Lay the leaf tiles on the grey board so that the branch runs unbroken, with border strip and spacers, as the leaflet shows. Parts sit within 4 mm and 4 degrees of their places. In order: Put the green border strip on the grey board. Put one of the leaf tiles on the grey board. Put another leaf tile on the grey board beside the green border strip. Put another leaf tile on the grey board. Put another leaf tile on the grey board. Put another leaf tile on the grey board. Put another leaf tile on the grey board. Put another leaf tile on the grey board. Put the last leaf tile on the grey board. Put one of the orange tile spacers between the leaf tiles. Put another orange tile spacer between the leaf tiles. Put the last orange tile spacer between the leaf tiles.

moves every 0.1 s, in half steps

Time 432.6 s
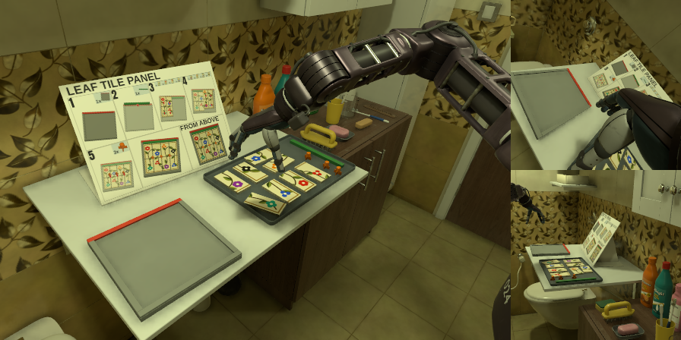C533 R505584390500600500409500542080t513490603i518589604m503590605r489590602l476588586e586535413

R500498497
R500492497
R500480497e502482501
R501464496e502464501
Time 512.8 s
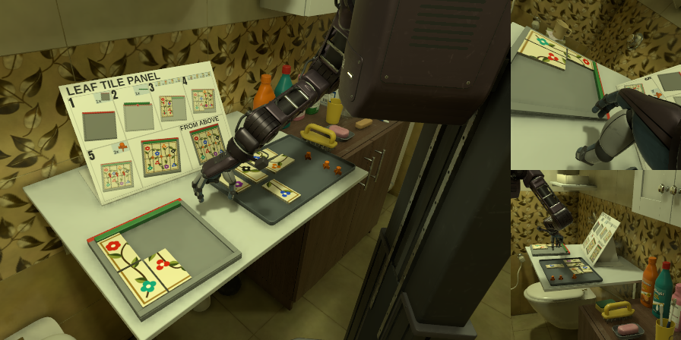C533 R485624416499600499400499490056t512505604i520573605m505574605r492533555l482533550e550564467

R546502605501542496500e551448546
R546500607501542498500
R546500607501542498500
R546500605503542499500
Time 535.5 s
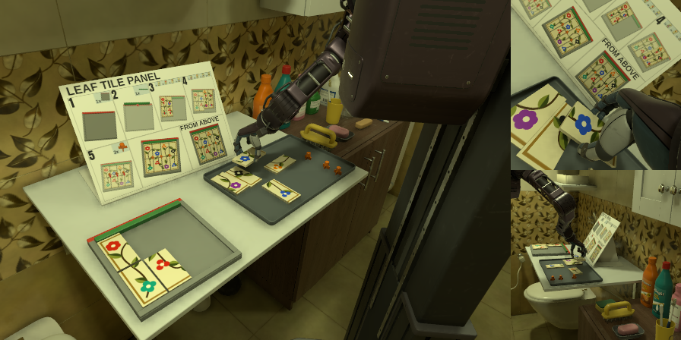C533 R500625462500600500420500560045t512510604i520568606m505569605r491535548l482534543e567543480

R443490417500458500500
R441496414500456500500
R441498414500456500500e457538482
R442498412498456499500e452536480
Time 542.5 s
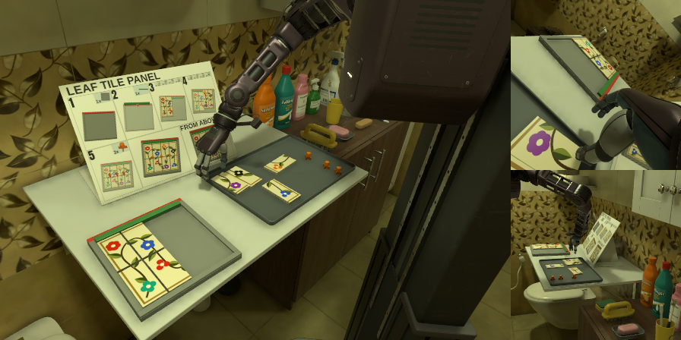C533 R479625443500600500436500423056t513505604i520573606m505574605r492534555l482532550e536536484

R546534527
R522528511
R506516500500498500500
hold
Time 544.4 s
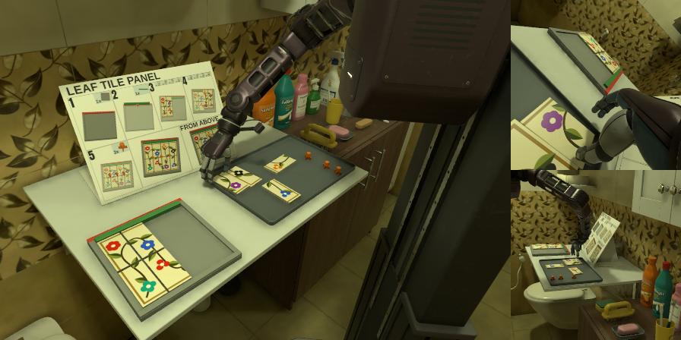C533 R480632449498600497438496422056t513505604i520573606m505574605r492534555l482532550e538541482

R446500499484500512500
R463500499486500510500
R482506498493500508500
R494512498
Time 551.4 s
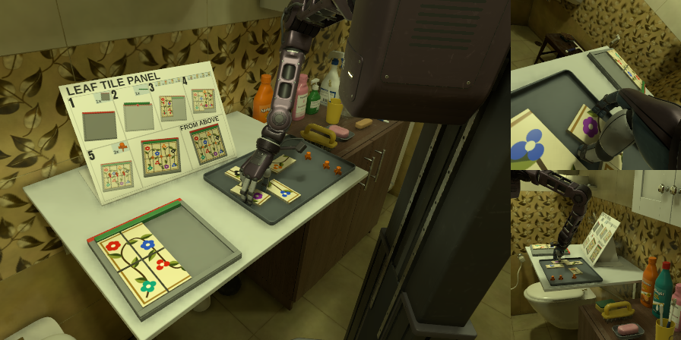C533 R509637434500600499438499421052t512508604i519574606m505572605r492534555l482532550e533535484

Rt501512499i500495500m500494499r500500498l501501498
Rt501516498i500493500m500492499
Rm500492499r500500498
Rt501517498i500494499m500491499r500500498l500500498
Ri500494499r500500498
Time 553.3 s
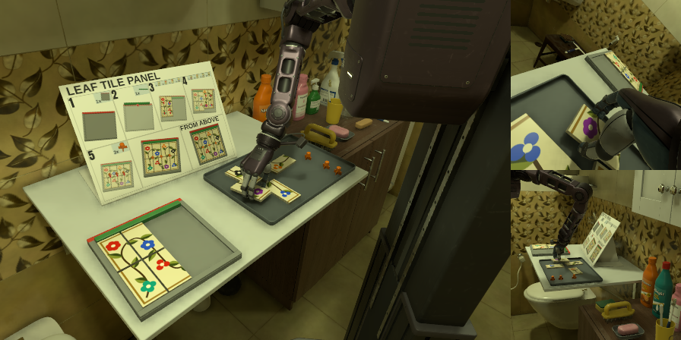C533 R508633434500600500439500421045t512512604i519569605m506570605r492536547l482535543e533532485

R499472497
R499450497500502500500
R499432497e517446518
R499424497e524440518
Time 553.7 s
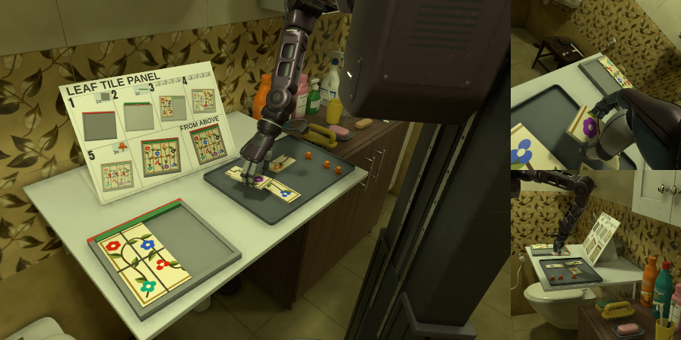C533 R508622434500600500438500422045t512512604i519569605m506570605r492536547l482535543e534525487

R501428496e533450515
R501446496
R501470496
R499488496
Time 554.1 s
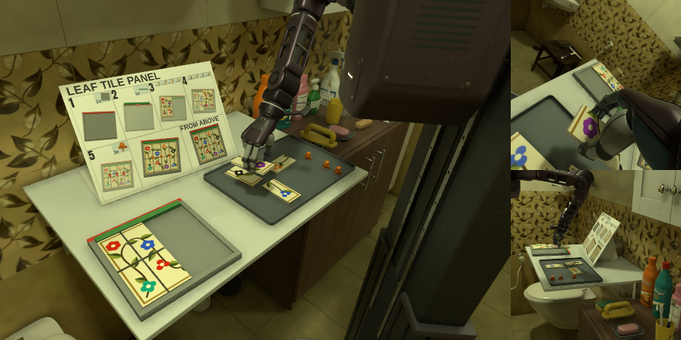C533 R509612434500600499438499422045t512512604i519569605m506570605r492536547l482535543e541517490

R499496497
hold
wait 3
R501500498
hold
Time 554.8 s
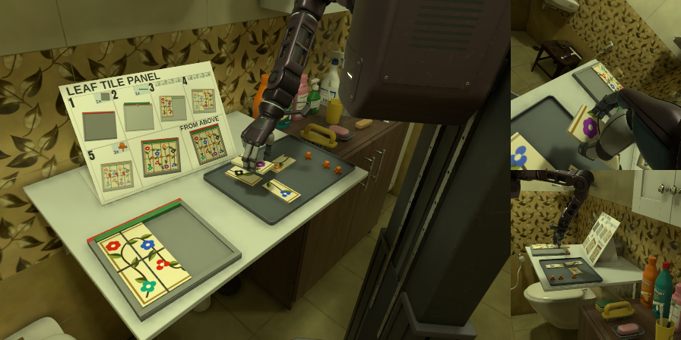C533 R509612434500600499438500422045t512512604i519569605m506570605r492536547l482535543e541517490

R501500498
hold
R501500498
hold
R499500497
R497500495499498502500
R494500492496494505500
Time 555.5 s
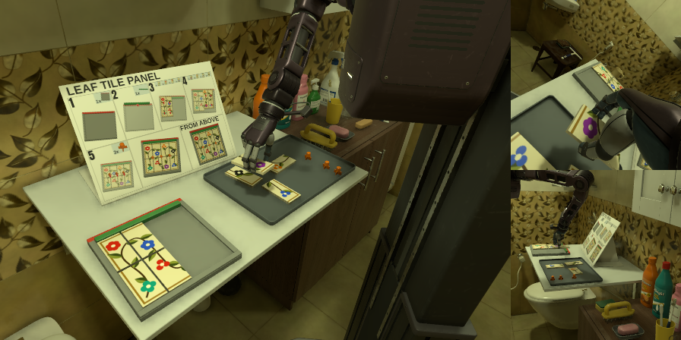C533 R509612433500600499438499421045t512512604i519569605m506570605r492536547l482535543e541517490

R494498487492490506500
R491498482489486507500
R490500478489484509500
R489500475486480510500
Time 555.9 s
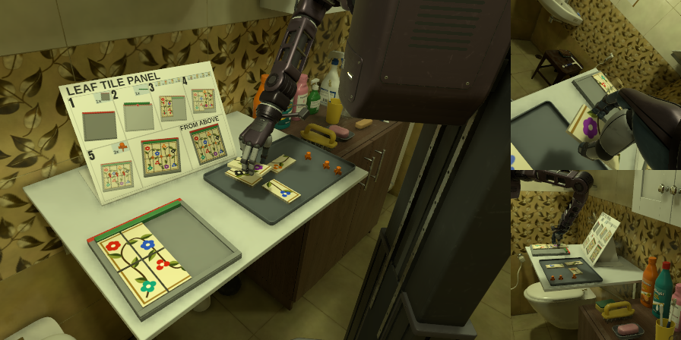C533 R507613430495600492446490416045t512512604i519569605m506570605r492536547l482535543e542520489

R486500472486478510500
R483500469487476508500
R478500464487474506500e486530491
R475502459491472501500e472530489
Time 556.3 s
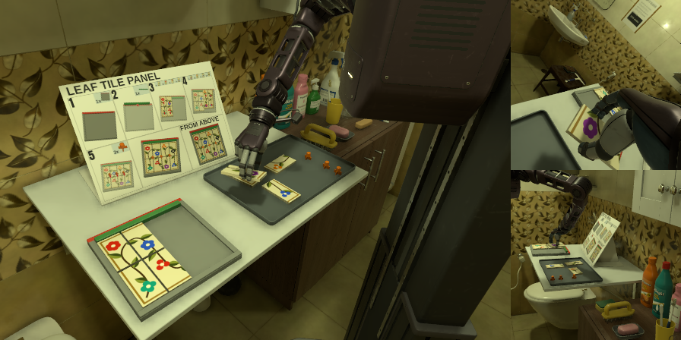C533 R503613424491598481463479410045t512512604i519569605m506570605r492536547l482535543e542527488

R475504454495472496500e450526484
R472506451501474492500e430516482
R472508449508476488500e413506476
R472508449516480484500e400500466
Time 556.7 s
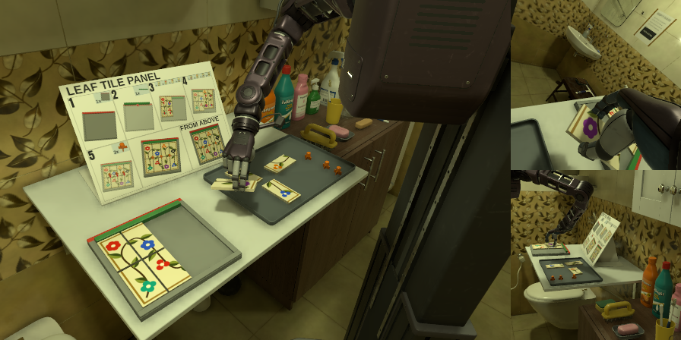C533 R498615414501598480480480404045t512512604i519569605m506570605r492536547l482535543e528531484

R470508449520486483500e390488456
R471510447524492485500e391486446
R471512447523500486500e403490442
R473514447520508490500e424500442
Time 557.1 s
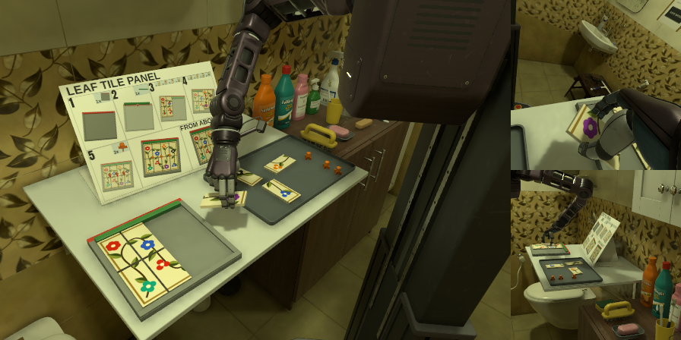C533 R492617404513599495485497401045t512512604i519569605m506570605r492536547l482535543e506529473

R477516448516514495500e454518454
R478516449515520500500e488542471
R478518451511528504500
R477518453506534508500i501494499m499490498
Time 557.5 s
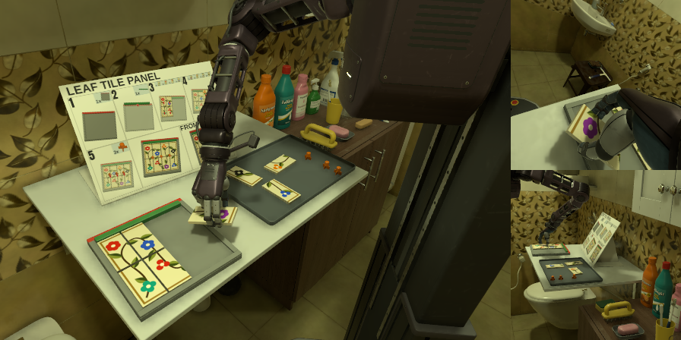C533 R487621394515599504472508404045t512512604i519569605m506570605r492536547l482535543e501536465

R479520455503536511500
R482520458503536511500
R483520461501538511500
R484520465498538512500
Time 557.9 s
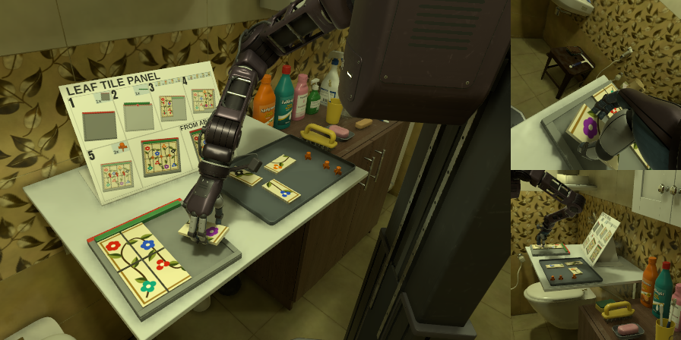C533 R483626385509600503448507415045t512512604i520569605m505569605r492536547l482535543e508551461

R486518470498534512500
R488518473499530510500
R490516478499526508500
R493514481500520506500
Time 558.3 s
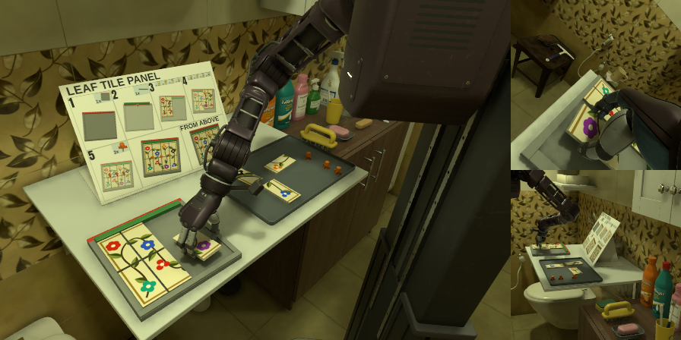C533 R480629379502600501430502429045t512512604i521569605m505569605r492536547l482535543e514562456

R496510486498514506500
R498506493499508504500
R499502496
hold
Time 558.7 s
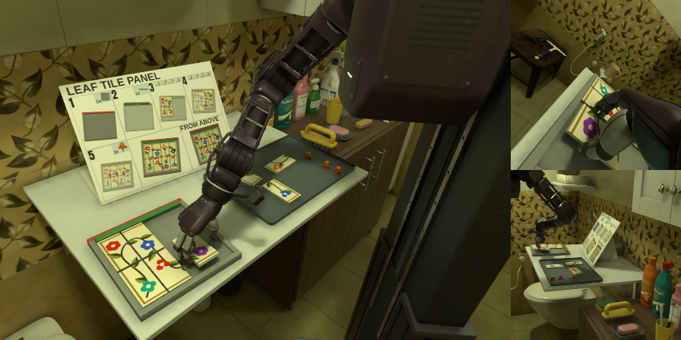C533 R479631378500600500425500434045t512512604i521569605m505569605r492536547l482535543e517565453

R501500498
hold
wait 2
R501506498500502500500
R501512498500504500500
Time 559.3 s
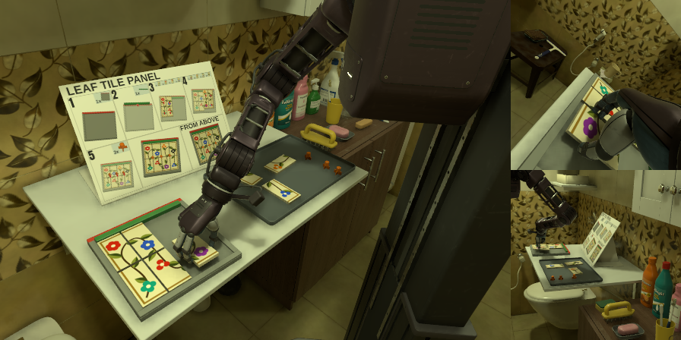C533 R479632378500600500425500434045t512512604i521569605m505569605r492536547l482535543e517565453

R501514496
R501512496
R501510496
R504508495t501512498i499495500m500493498
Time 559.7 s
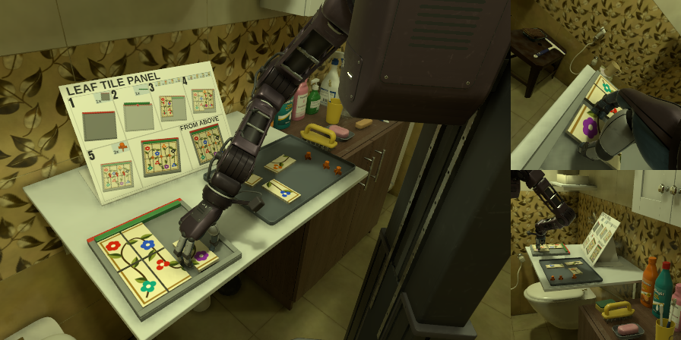C533 R479634377500600500424500435045t512512604i520569605m505569605r492536547l482535543e518567452

Rt500504500i500498500m500498500
R505500497t500499500i500501500m500501500
Rt500497500i500503500m500503500
R500498500499500502500t500497500i500504500m500504500
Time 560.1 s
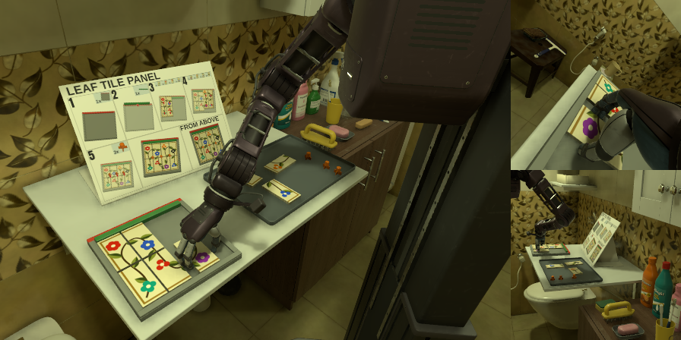C533 R480635377500600500424500435049t512510604i520571605m505571605r492536547l482535543e518567452

R496494507490498512500
R491490516481494521500t500497500i500501500m500500501r500500501l500500501
R489492520486494519500m500499500r500499504l500500502
R486496519i500499500r500499503l500499503
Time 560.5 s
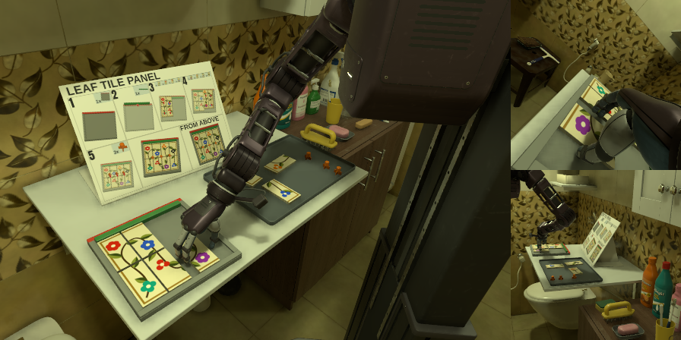C533 R478633380489599491427486433054t512506604i520573605m505573606r492535549l482535544e523567456

R486500506r500499505l501498505
R490500493r500499504l500499503
R492500485r500499504
R490500484l500500501
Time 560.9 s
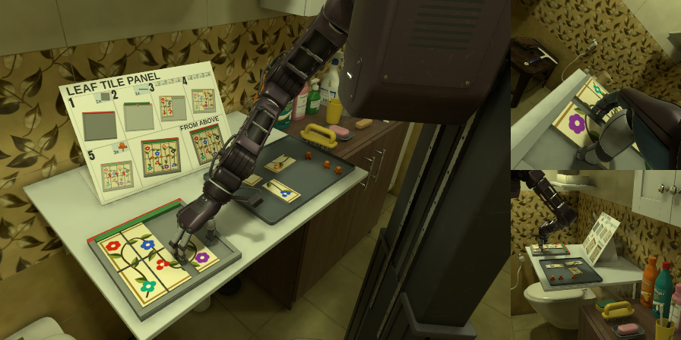C533 R475633380489599490427485433055t512505604i520573605m505573605r492534554l482534548e522566456

R490500484t501501500l501499502
R490500484
R493500489t501502500l500500501e487498494
R496500492
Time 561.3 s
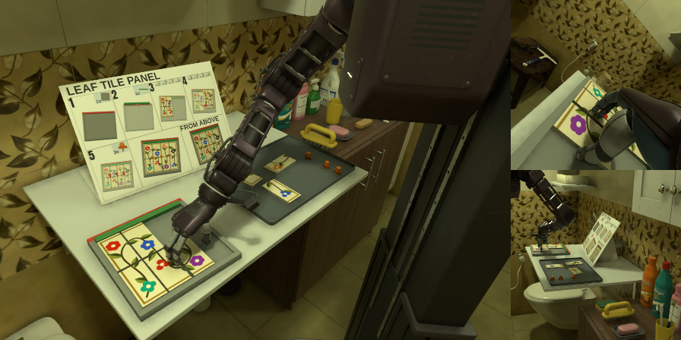C533 R473633377489599491427485433055t512505604i520573605m505573605r492534555l482533550e520567453

hold
hold
hold
R502496501t501501500i500501500m500501500
R504492501
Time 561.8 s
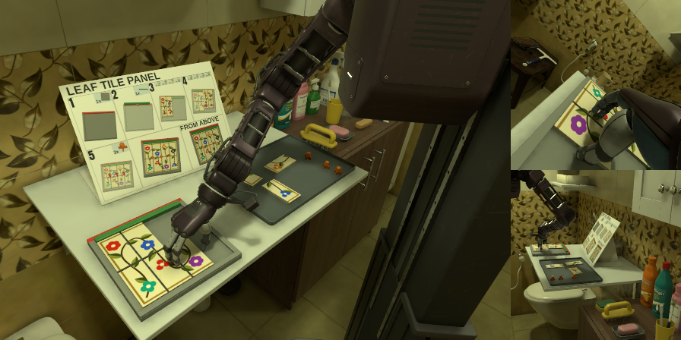C533 R473633377489599490427485433054t513506604i520573605m505573605r492534555l482533550e519566453

R504484506t500500501
R509474511500496500500t500499500
R517466526501486498500
R525466546501476496500
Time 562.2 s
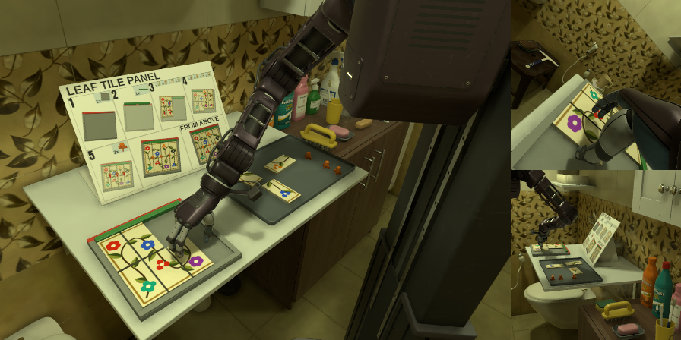C533 R475628380490599490430486430055t513505605i520573605m505573605r492534555l482533550e519562459

R534474565504466495500
R542486579506460496500
R547494584508456494500
R549498585508454494500
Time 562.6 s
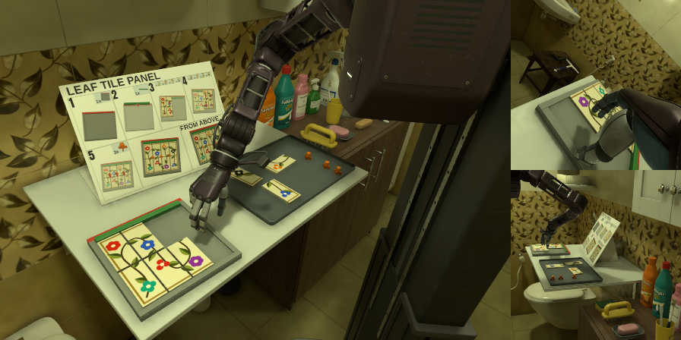C533 R484624396495600492451490413056t513505604i520574605m505573605r492534555l482533550e517546471

R550500587510454495500
R547500584510456495500
R534500563508468496500
R519500540505480497500
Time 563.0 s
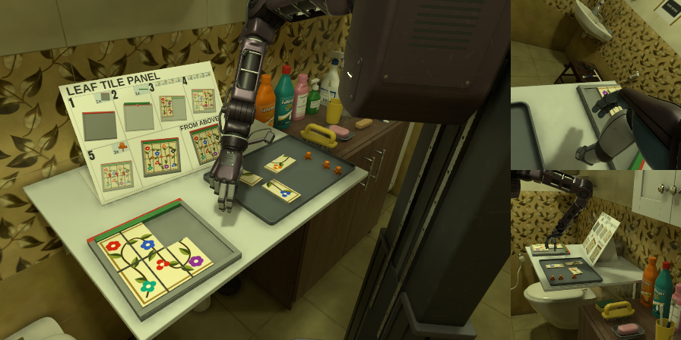C533 R492624411498600496476496403056t513505604i520574605m505573605r492534555l482533550e509529475

R515500526505486497500
R512500521503488499500
R511500518502488501500e497488501
R512500521503488499500e504490506
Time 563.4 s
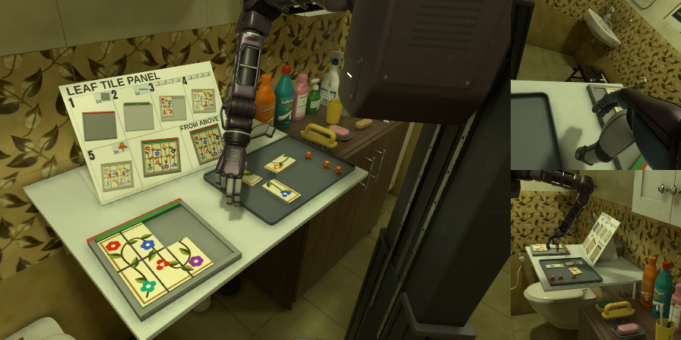C533 R495624417499600498487498401056t513505604i520574605m505573605r492534555l482533550e507525475

R514500521503488499500e512492510
R521500532503484499500e519492514
R534500557503472499500e534492524
R544500579503460499500e550488533
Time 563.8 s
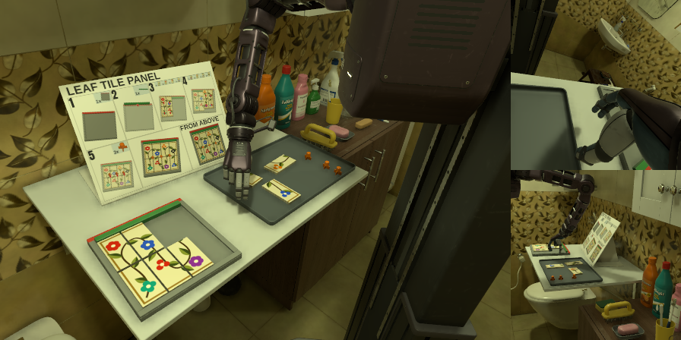C533 R500624426500600499501499400056t513505604i520574605m505573605r492534555l482533550e511523478

R549500589500454500500e561494534
R549500589500454500500e566498531
R550500587500454500500e565504525
R550500587502454501500e558502521
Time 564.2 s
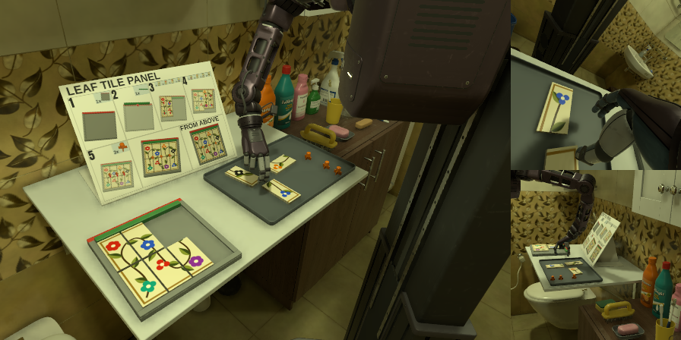C533 R510624445500600499533499406056t513505604i520574605m505573605r492534555l482533550e525522485

R550500587502454501500e551502516
R546502586503454499500e551510512
R547506584501456498500
R544516579500460500500
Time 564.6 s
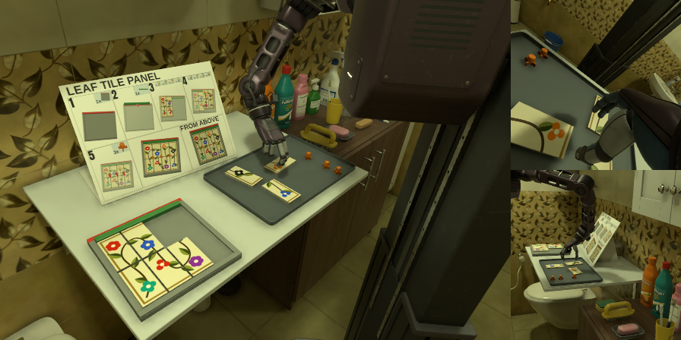C533 R521625464500600500562500422056t513505604i520574605m505573605r492534555l482533550e535524487

R534528563500466500500
R525534546500474500500
R513532525502484501500
R506526508502492501500
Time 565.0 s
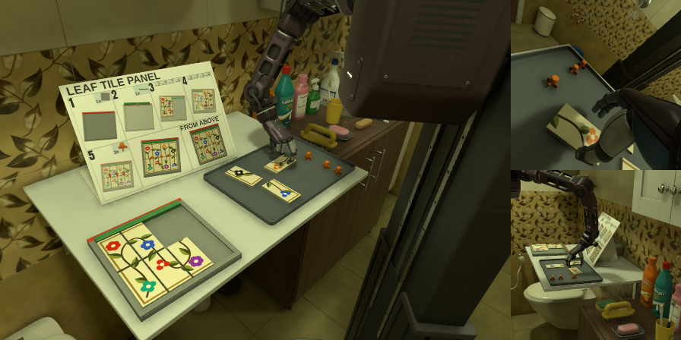C533 R527631475500600500576500435056t513505604i520574605m505573605r492534555l482533550e533527486

R502512501
R501502498
hold
hold
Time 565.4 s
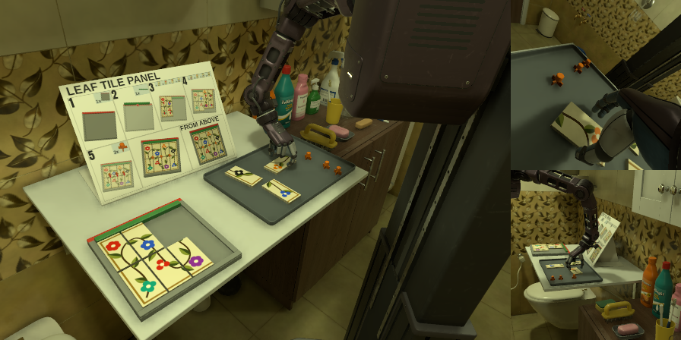C533 R527633475500600500577500436056t513505604i520574605m505573605r492534555l482533550e533529486

R501506498
R501512496
R501514496
R499514496
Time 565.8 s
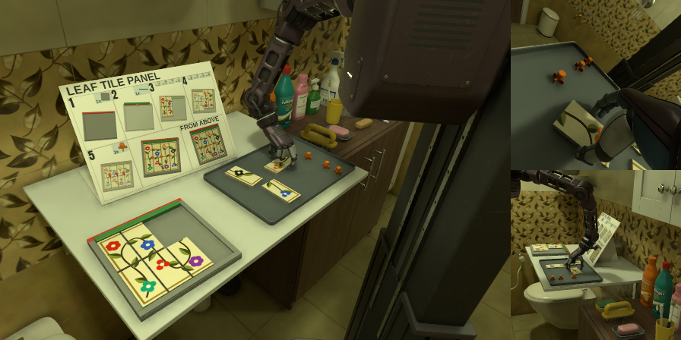C533 R527636475500600500577500436056t513505604i520574605m505573605r492534555l482533550e532530485

R499512497
R499508497
R499504497
hold
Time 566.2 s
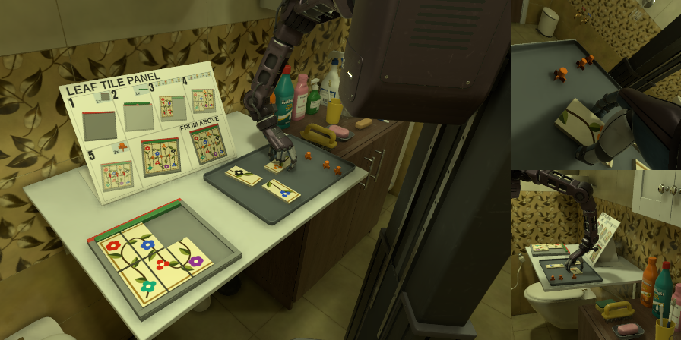C533 R527637475500600500577500436056t513505604i520574605m505573605r492534555l482533550e531532484

hold
Rt500506500i500494500m500495500
hold
Ri500494500
Rt500505500i500496500m500495500
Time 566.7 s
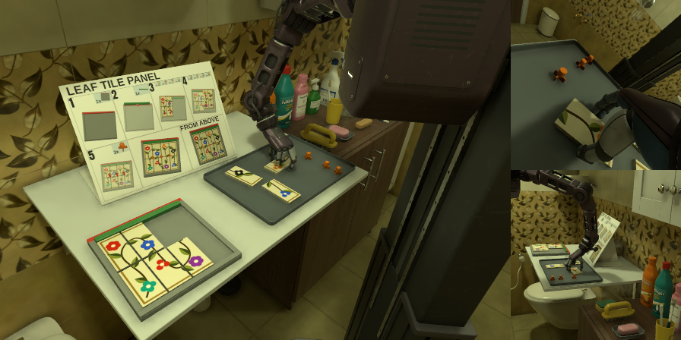C533 R527637475500600500577500436049t513507604i520569605m505570605r492534555l482533550e531532484

Rt500501500m500495500
Rt500502500i499499500m500500501
Rt500508500i499497500m500498500
Rt500514499i499494500m500496500r500500498l500500498
Rt501516498i499492499m500494499l501500498
Rm500493499r500500497
Rt501515498i499490499m500491498l501500498
Rr500500498
R498500499r500500498l500500498
hold
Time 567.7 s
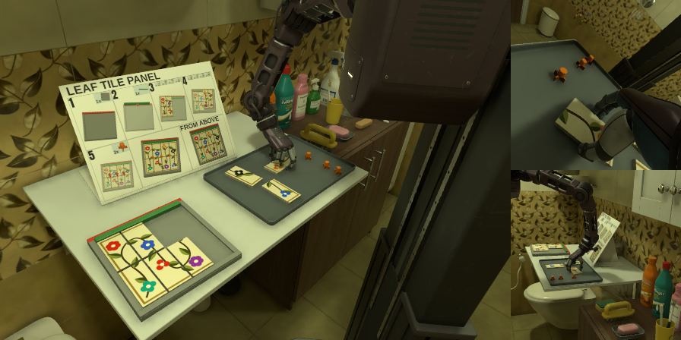C533 R527637475500600500577500436045t513510604i520568605m506568605r492534551l483533546e531532484

Rt501516498m499492499r500500498l500500498
R499496497
R499492497r499500498l500501498
R501484498
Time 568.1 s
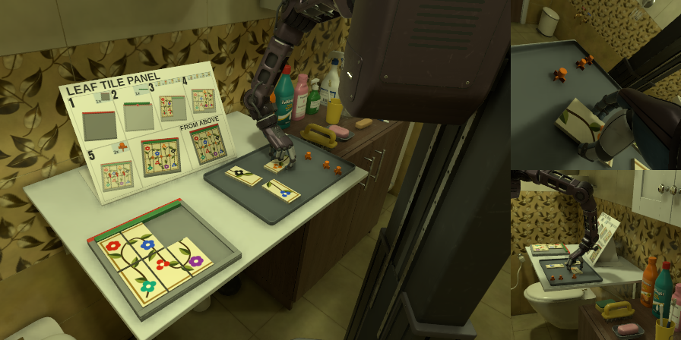C533 R527636475500600500577500436045t513510604i520568605m505568605r492533549l482534544e531531485

R501478498
Rr500501499l500501499
R501492496
hold
